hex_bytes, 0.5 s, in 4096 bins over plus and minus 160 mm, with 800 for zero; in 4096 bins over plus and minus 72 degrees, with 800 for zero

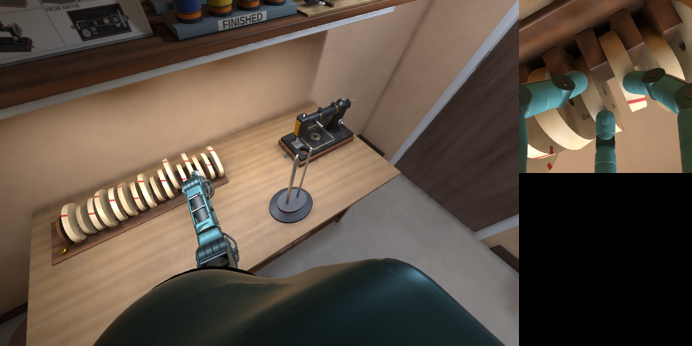R -293 768 504, -55 57 61, -69 -72 6, 36, tips 0 -27 152, 23 13 153, -23 13 152. Base. Head -36 54. Camera 851, 0 81 59, 100 0 0

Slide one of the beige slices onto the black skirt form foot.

8538C28C486474E88CC0F800800800800800800800800800800800800800800
